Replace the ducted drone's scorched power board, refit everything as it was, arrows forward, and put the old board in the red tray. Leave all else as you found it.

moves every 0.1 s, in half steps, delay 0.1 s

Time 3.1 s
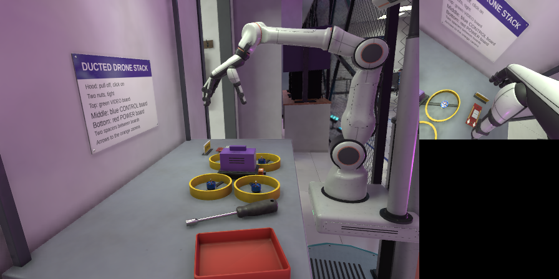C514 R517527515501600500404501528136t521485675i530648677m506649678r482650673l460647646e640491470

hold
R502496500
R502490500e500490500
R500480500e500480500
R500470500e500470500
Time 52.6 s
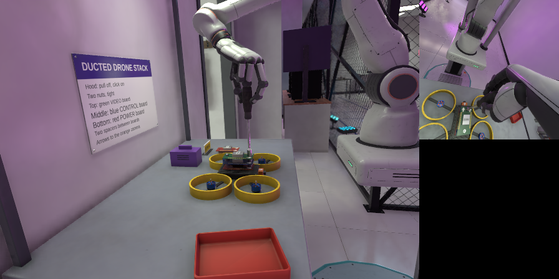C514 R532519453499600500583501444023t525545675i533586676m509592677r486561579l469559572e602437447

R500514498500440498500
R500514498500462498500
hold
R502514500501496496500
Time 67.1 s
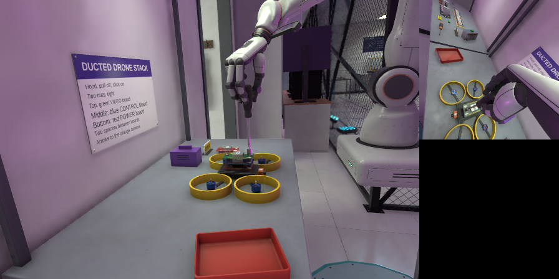C514 R533519452499600501421500439024t521543676i533586678m509588678r486561579l469560572e647428436

R500500502498422498500
R502502502498414500500
R500502502498406498500
R500502502500404498500
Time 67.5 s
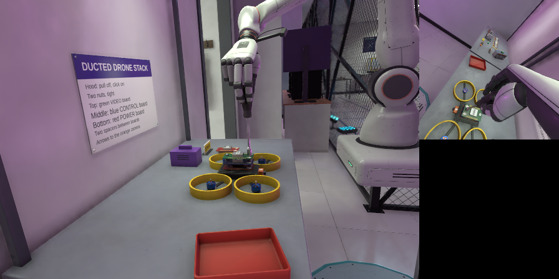C514 R533519453499600500474500403023t521543676i533586678m509588678r486561579l469560572e628429445

R500502500501420496500
R500502500499442496500t501512497i499493498m500495498
Rt500504499i500498499m500498499
R502500500501502496500t500499500i500501500m500501500
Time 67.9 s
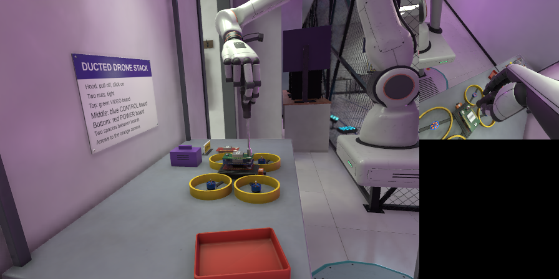C514 R532519453499600499517500401024t521542677i534586678m509589678r486561579l469560572e615432449

R504498501500518498500t500499500i500501500m500501500
R504498501500528500500t500498500i500502500m500502500
R504496501500542500500t500498500i500502500m500502500
R504496501500558500500t500495500i499508500m500506500r500499502l500499502
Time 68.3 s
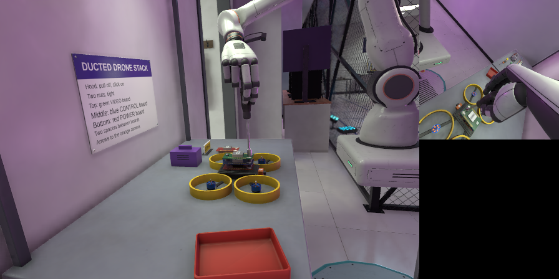C514 R533519453501600500496500400029t521540677i534589678m509591678r486561579l469560572e620430448

R504496501500576500500t500491500i500512500m500509500l500500504
R504496501500590502500t501494500r500497509l501498505
R504496501500592502500r500498506l502497508
R504496501501584504500i500501500r500496506l501498505
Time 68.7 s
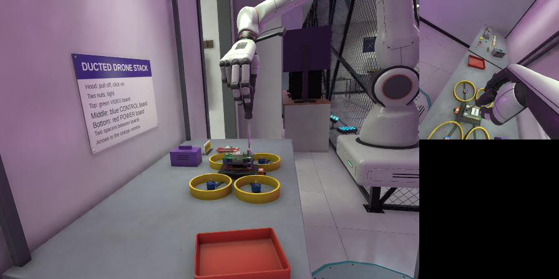C514 R533519453502600499438501422046t521533677i534600678m509600678r486558586l469557578e637428441

R504496499501576504500r500498505l500500504
R504496499502566502500l500500502
R502498500502556502500l500500502
R502500500502554502500r500501502
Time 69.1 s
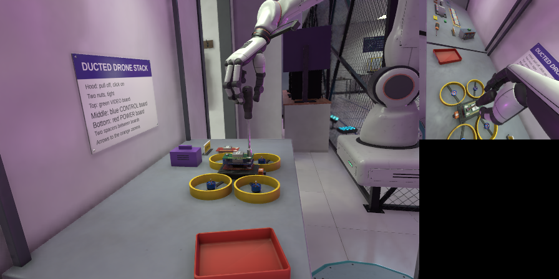C514 R533519453501600499408501462047t521533677i534600678m509600678r486556591l469557582e653429434

R502498498502550502500r500501502l501499501
R502498498502546500500r500501502l501499501
R502498500502544500500
R500498500502542500500l500499501
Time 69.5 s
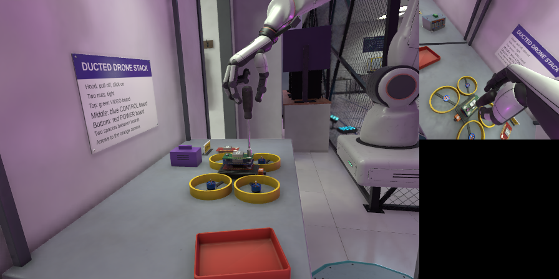C514 R533519453501600499400501493047t522533677i534600678m509600678r486557593l470556584e660430433

R500498498502540500500
R500500498502540500500
R502500500502542500500
R500498500502542500500
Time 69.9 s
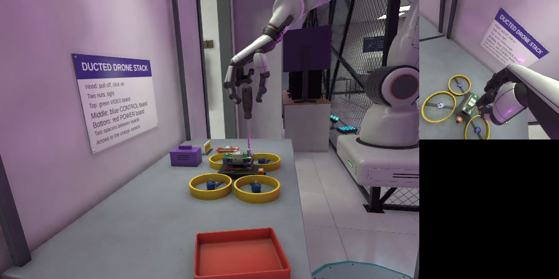C514 R533519452500600499404500528047t522533677i534600678m509600678r486557594l469555584e665431436

R500500500502542500500
R500500500502540498500
R500500500500548498500
R500500500500560498500
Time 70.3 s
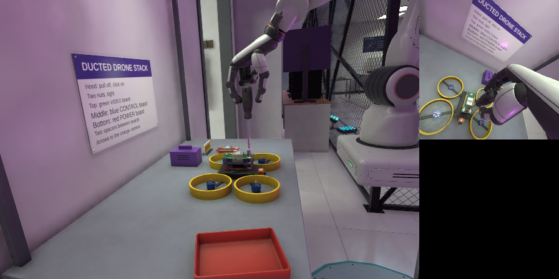C514 R533519452500600499419500558047t522533677i534600678m509600678r486557594l469555585e663431440

R500500500502570498500
R498500500502580498500
R498502500501592496500
R500504500499600496500
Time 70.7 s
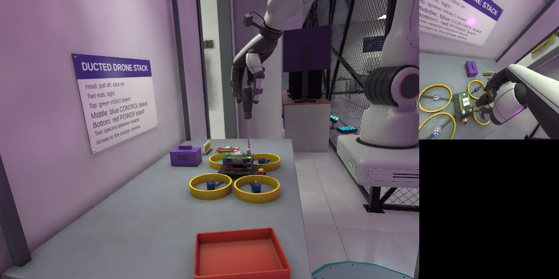C514 R533518453499600500466500594047t522533677i534600678m509600678r486557594l469555585e647428441

R500504500499604496500
R500504500499606496500
R500504500499604494500
R500502502499604494500
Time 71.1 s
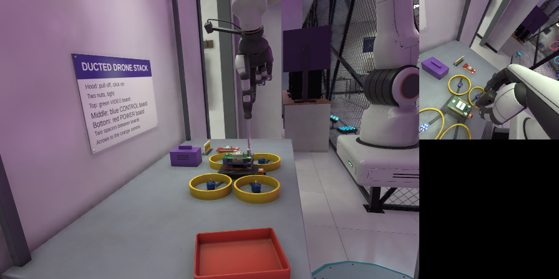C514 R532519453498600500543501590047t522533677i534600678m509600678r486557594l469555585e622429436

R502502502499604496500
R502502502496604497500
R502502502496602497500
R502502502496604497500
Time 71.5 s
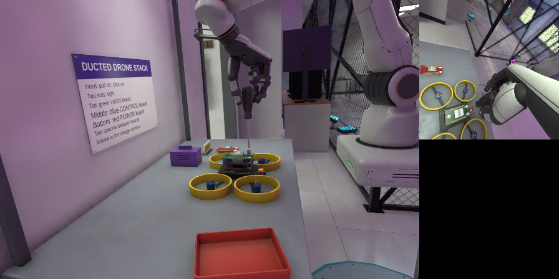C514 R532519453499600501594500534047t522533677i534600678m509600678r486557594l469555585e604435438

R502502502496604499500t500501500i500499500m500499500
R504498503496602499500t500505500i500495500m500495500
R504496503496598499500i500495500
R502498500496588499500t500503500i500498500m500499500
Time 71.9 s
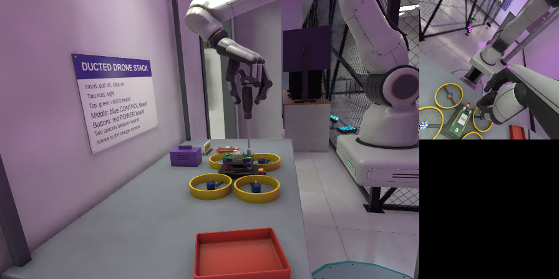C514 R533519453501600501591500458039t522536677i534596678m509596678r486557594l469555585e600437446

R502496500498568502500t500508499i499496499m500496499r500501498l501501498
R504496501497548504500t500503500i500495500m500495500r500500501l501500500
R504496501497526504500t500504500r500500501
R502498500498512502500t500498500i500496500m500501500
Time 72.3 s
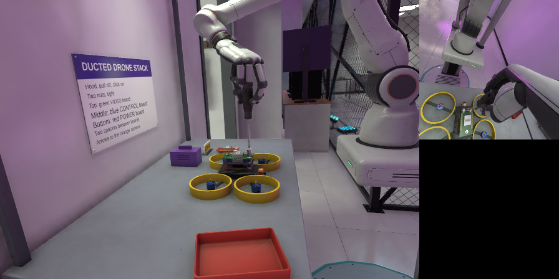C514 R533519453501600501569500427031t522540677i534592678m509593678r486557594l470555584e604436448

Ri500495500
Ri500495500
Rt500502500i500499500m500499500
Rt500508499i500499499m500496499r500501497l500501498
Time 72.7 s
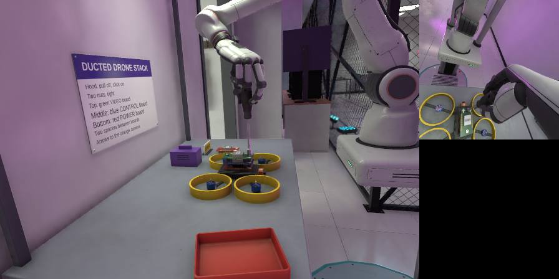C514 R533519453501600500567500426032t521538676i534588678m509595678r486557594l470555585e604436449

R502498500500490502500t501510498m500495499r500500496l501500496
R504498501500468502500i499496499m500496499r500500496l501501496
R504498501500444500500t501508498i499494498m500495498r500500496l501501496
R502498498502422500500t501510498i499493498m500494498r500500496l501501496
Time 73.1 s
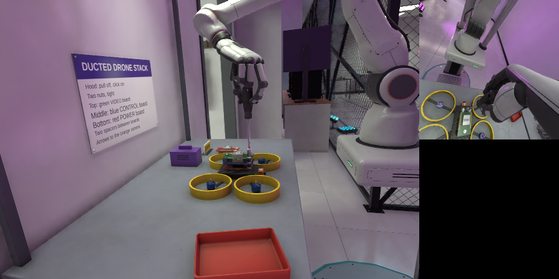C514 R533519453500600499583500444028t522541676i534589678m509592677r486557589l470556580e602437447

R500498498502410500500t501512497i499493498r500500496
R503498496502398498500t501514497i499493498m499494498r499501496l500501497
R502498498502392498500t501516496i498492498m499493498r499501496l500500497
R502498498502390500500r499501496l500501497
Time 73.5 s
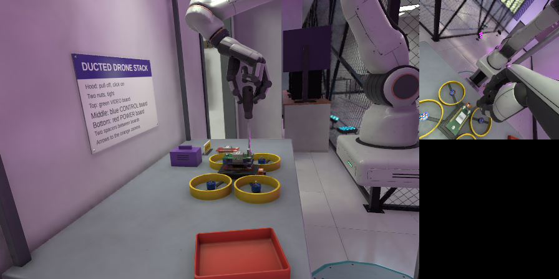C514 R532519453500600499599501513027t521542676i534588678m509591677r486558584l470557576e602436441

R502498498502390500500t502516496i498491498m500492498r500501496l500501497
R504498501504392501500
R504496501504392501500
R504496499502392500500i499491497r499502499l500501499
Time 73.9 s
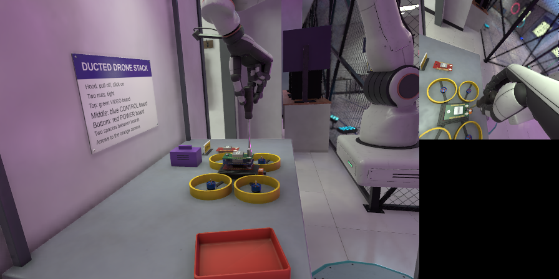C514 R532519453500600499558500582027t522542676i533588678m509591678r486558581l469558573e617431436

R502496500502392502500
R502496500502390502500
R504496501499390504500t501517495r500502499
R504494501499394504500
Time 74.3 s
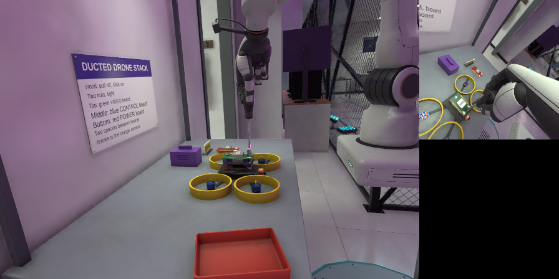C514 R532519453502600500479501598027t522542676i534588678m509591678r485560580l469559572e641428439

R504494501499400504500
R504494501501416504500
R504494503499430504500
R502496502497438504500
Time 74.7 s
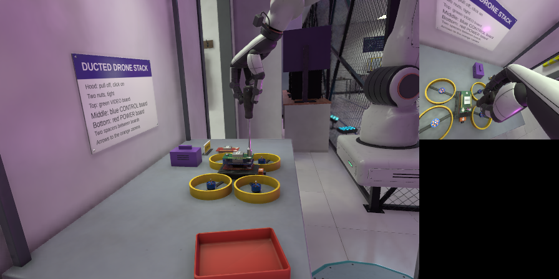C514 R533519452502600500424501566027t521541676i534588678m509591678r486561579l469559572e660430440

R500496502499442504500
R502494502499450504500
R502494502497456504500
R501496504497460504500
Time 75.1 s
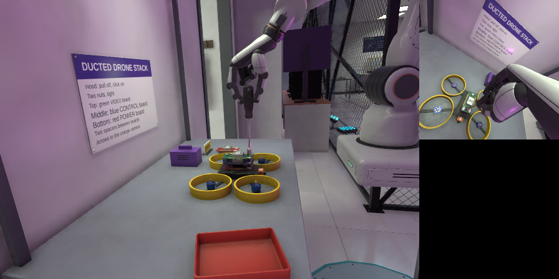C514 R533519452501600500405501531027t521542676i534588678m509591678r486561579l469559572e665431437

R499496504500460502500
R500496502500458502500
R500496502498458502500
R502496502498458502500
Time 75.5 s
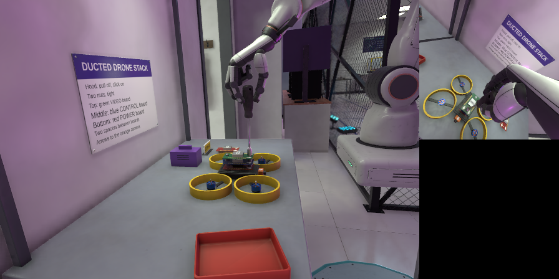C514 R533519452500600501400500501027t521542676i534588678m509591678r486561579l469559572e663431434

R500498502498458500500
R500498502498458500500
R499498504498456500500
R502498502498450502500
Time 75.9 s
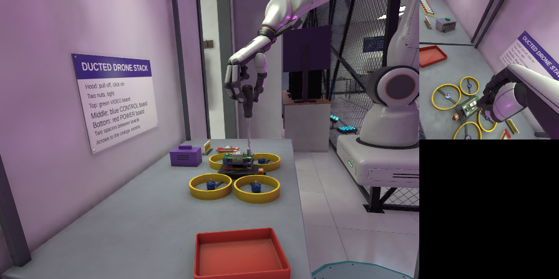C514 R533519453500600501405501469026t521542676i534588678m509591678r486561579l469559572e656429433

R500498502498442502500
R500498502500440500500
R500500502500432498500
R502500502498422498500
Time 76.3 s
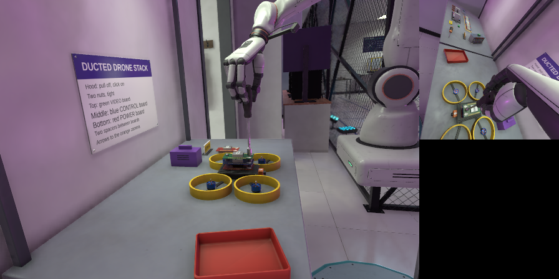C514 R533519452499600501430500429026t521542676i534588678m509591678r486561579l469559572e643428438

R499500504498414498500
R500502502498408498500
R500504500501404496500
R500502500501416496500
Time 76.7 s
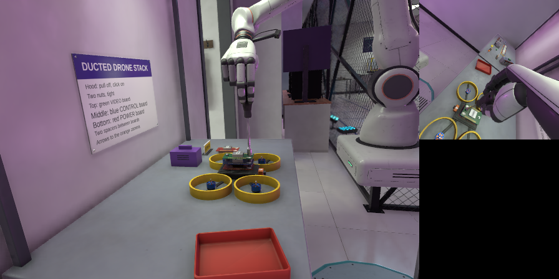C514 R533519453498600500482500402026t521542676i534588678m509591678r486561579l469559572e628429445

R500502500501440496500t501513497i499494498m500494498
Rt500504499i500498499m500498499
R504500501501502496500t500499500i500501500m500501500
R504498501500518498500t500499500i500501500m500501500
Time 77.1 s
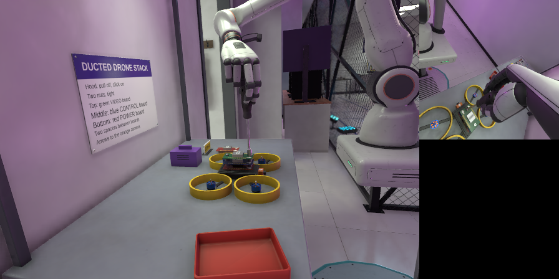C514 R532519453499600500516500401029t521540676i534589678m509592678r486561579l469559572e616432449

R504498501500528498500t500499500i500502500m500502500
R504496501498542500500t500498500i500502500m500502500
R504496501500558500500t500495500i500507500m500506500r500499502l500499502
R504496503500578500500t500493500i500510500m500507500
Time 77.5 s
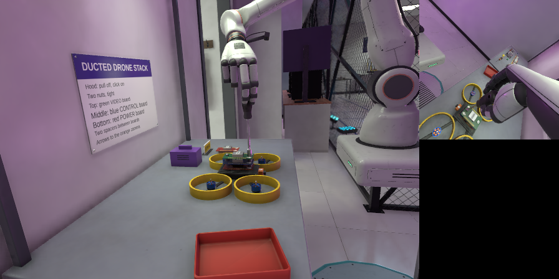C514 R533519453501600500485500401035t521538676i534592678m509595678r486561580l469559573e623430447

R504496501500592502500r500497508l501497507
R504496501500592502500r500498506l501499504
R504496499502586502500r500496506l501498507
R504496499501576504500r500498505l501499506
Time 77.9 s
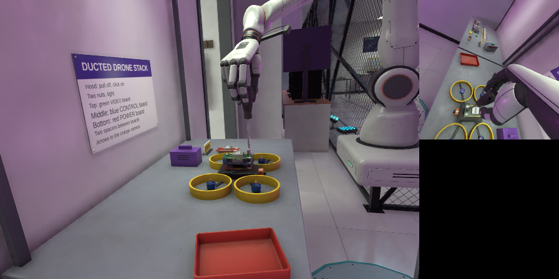C514 R533519453502600499427501432047t521532676i534600678m509600678r486557587l469557579e642428438

R504496499501564504500
R502498500502558502500r500500503
R502498500502554500500r500501502l501500501
R502498500502550500500r500501502
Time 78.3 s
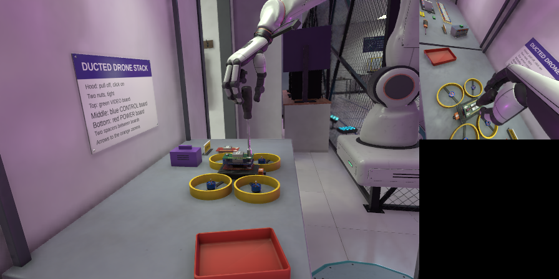C514 R533519453502600499404501472047t521532676i534600678m509601678r486556592l470556584e656429433

R502498498504546503500r500501502
R500498498504542503500
R502498498502540500500
R502500500500542500500
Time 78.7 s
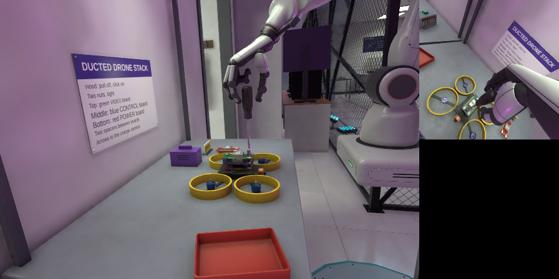C514 R533519452501600499400501505047t521532676i534600678m509601678r486557594l470556584e663431434

R500500500502540500500
R500500500502540500500
R500498500502542500500
R500500500502542498500
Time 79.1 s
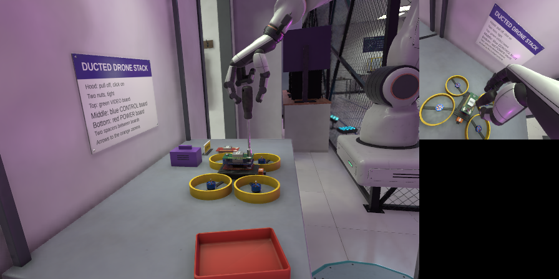C514 R533519453500600499405500532047t521532676i534600678m509601678r486557594l470556584e665431436

R500500500502540498500
R500500500500548498500
R500500500500560498500
R500500500502568498500
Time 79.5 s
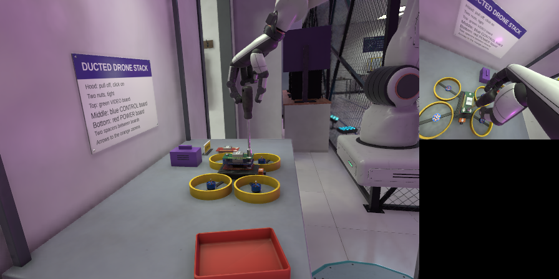C514 R533519452500600499426500568047t521532676i534600678m509601678r486557594l470556584e661430440

R500502500500580498500
R500502500501594496500
R498504500501602496500
R498504500501604496500
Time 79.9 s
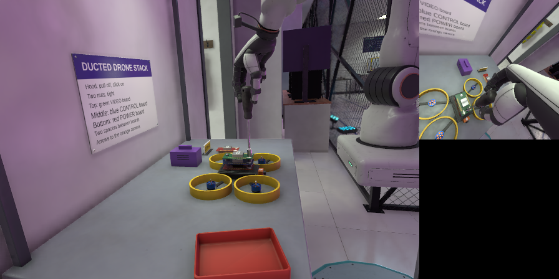C514 R532518453498600500485500599047t521532676i534600678m509601678r486557594l470556584e641428440

R500504500499606494500
R502502500497606493500
R502504500499604496500
R502504500499604496500
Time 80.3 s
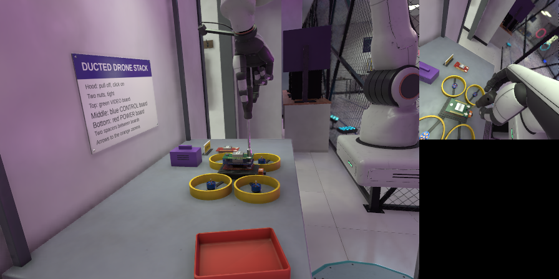C514 R532518453499600501560500580047t521532676i534600678m509601678r486557594l470556584e617431436

R502502500496604497500
R502502502496604497500
R502502502496604497500
R502500502496604499500m500499500
